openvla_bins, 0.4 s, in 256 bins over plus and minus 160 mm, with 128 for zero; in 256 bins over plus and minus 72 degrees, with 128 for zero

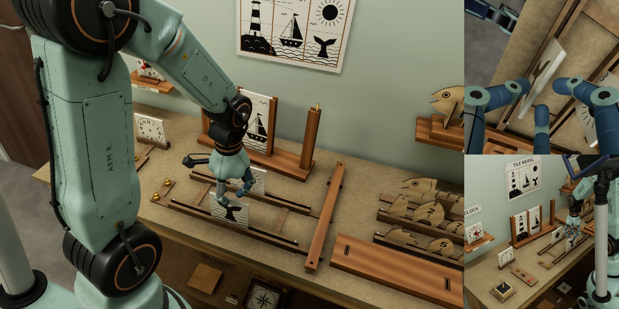R -6 96 839, 1 75 67, 41 -61 68, 29, tips 0 -23 146, 20 11 146, -19 12 146. Base. Camera 754, -1 -75 -66

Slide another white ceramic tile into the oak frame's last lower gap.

129 137 136 128 128 128 38 128 132 128 125 127 128 130 126 128 128 128 128
